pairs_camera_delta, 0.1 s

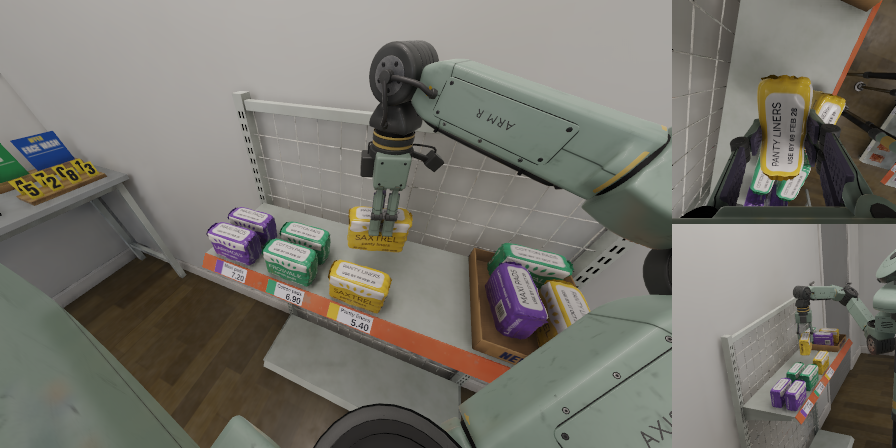R 89 -11 454, 0 76 65, -8 65 -76, 48. Base. Camera 457, 0 -76 -65

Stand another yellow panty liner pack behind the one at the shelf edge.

position x=-12 y=+10 z=+4 rotation rx=+0.0 ry=+11.6 rz=+9.8 grip=-1
